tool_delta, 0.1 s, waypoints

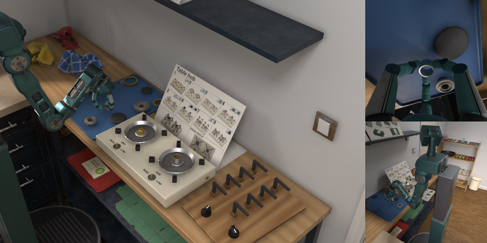R -363 1296 1715, 0 100 0, -27 0 -96, 28, tips 0 -21 152, 20 12 152, -19 11 153. Base. Camera 1343, 0 63 78, 100 0 0

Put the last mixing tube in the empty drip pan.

R608567442500500543485t500511496i489494495m514493494 B500500500
